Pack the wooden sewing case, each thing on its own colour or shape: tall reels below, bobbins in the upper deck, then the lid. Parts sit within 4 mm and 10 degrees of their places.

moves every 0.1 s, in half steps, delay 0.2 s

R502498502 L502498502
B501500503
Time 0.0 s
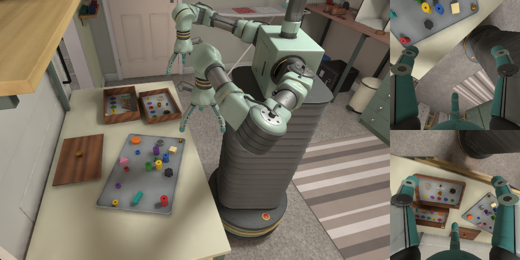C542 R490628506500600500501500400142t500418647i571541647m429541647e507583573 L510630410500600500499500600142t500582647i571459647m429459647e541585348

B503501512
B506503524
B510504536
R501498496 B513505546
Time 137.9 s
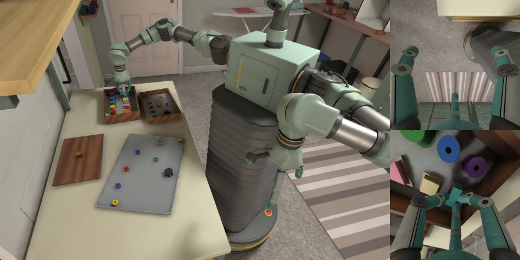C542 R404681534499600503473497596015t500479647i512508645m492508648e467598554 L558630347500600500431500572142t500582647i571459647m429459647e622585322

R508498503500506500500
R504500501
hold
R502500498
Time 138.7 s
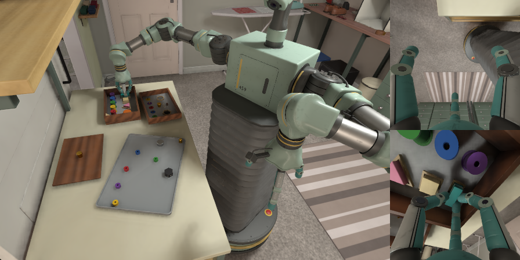C542 R405681535499600503477497597015t500479647i512508645m492508647e468597555 L558630347500600500431500572142t500582647i571459647m429459647e622585322

R502496498512500504500t500501500i499500500m501500500
Rt500499500i501501500m499501500
R502496498t500498500i503501500m497501500
Rt500496500i504502500m496501500
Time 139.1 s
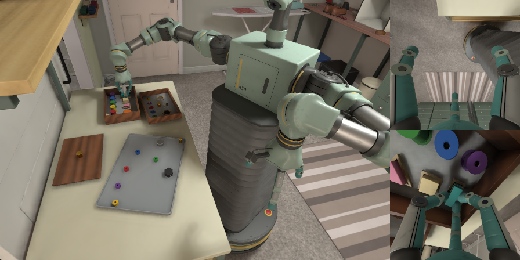C542 R405681535498600506477493597017t500478647i512508645m492509648e468597555 L558630347500600500431500572142t500582647i571459647m429459647e622585322

hold
Rt500498499
Rt500502499m498501499
Rt500503500
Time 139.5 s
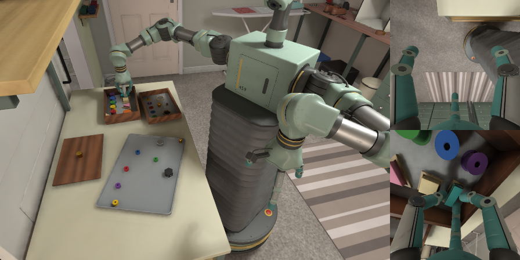C542 R405681534498600508477492597024t500474647i515510645m488510648e468597555 L558630347500600500431500572142t500582647i571459647m429459647e622585322

Rt500501500i504502500m494503499
Ri505503501m491503500
Ri506503501
Ri506504501m495501500
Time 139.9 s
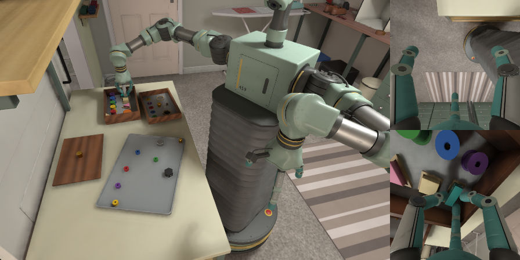C542 R405681534498600508477492597026t500476647i517510645m485512647e468597555 L558630347500600500431500572142t500582647i571459647m429459647e622585322

Ri505503501m498500500
R502494500i504503501
R502490500i503503501
R502486500i502503501
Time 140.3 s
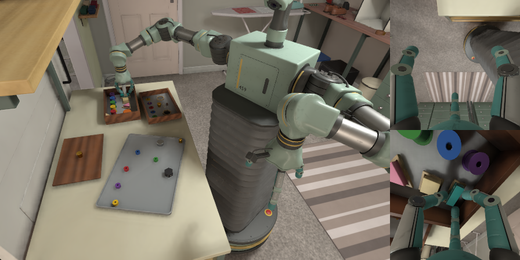C542 R405681534498600508477492597034t500476647i522512646m479513647e468597555 L558630347500600500431500572142t500582647i571459647m429459647e622585322

R504482501i501503501
R504476501
R504472501i499502501
R502476500
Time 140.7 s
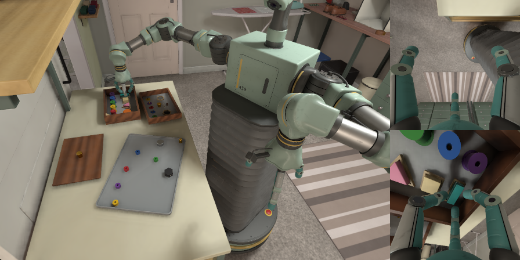C542 R405680534498600508477492597036t500476647i524513647m479513647e468597555 L558630347500600500431500572142t500582647i571459647m429459647e622585322

Ri498498500
Ri498498499
Ri498498499
hold
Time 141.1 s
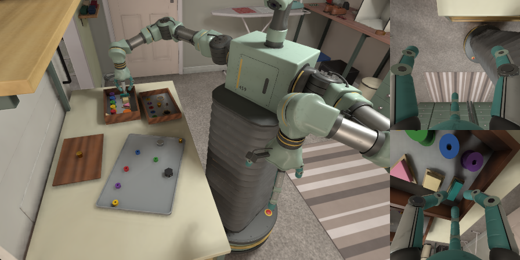C542 R405677535498600508477492597035t500476647i523514648m479513647e469597556 L558630347500600500431500572142t500582647i571459647m429459647e622585322

hold
R504482499
R508468497t500498500i502501500m498501500
R519456492
R538452485e523494523
R568460471498496500500e536492533
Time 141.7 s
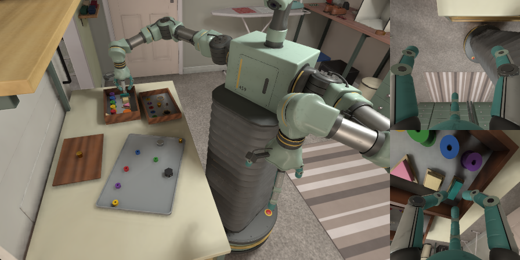C542 R405675534498600508477492597035t500475647i522513647m478513647e469596556 L558630347500600500431500572142t500582647i571459647m429459647e622585322

R596468458496494499500e547490541
R618482449494490497500e551490541
R631494443494490497500e553490539
R637502440492488497500e550496535
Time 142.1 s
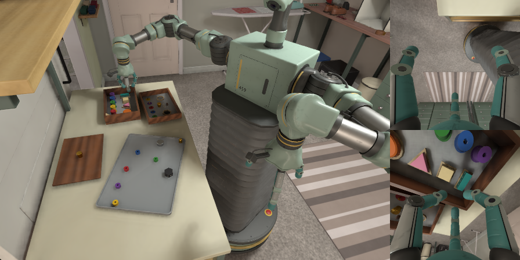C542 R413669530497600507475492597038t500474647i523514647m477514647e475595561 L558630347500600500431500572142t500582647i571459647m429459647e622585322

R638506438492488497500
R637510440492488497500
R631516441492488497500
R612522450
